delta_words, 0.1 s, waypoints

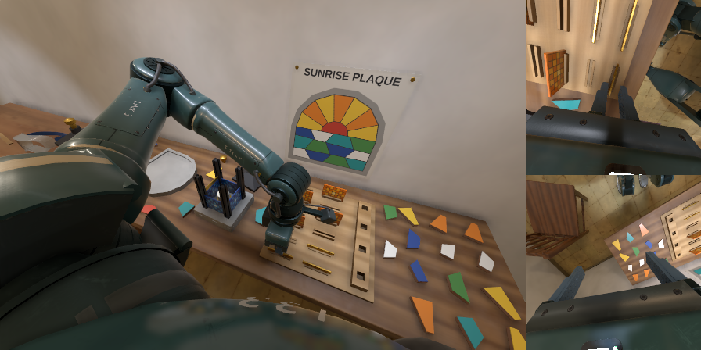R 452 127 -8, 0 100 0, -78 0 63, 110. L 45 459 249, 0 100 0, -36 0 -93, 20. Base. Head 39 42. Camera 520, 0 68 74, 100 0 0

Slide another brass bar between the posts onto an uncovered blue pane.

R right 0 L down 15 cw 2 B499501500 E497499
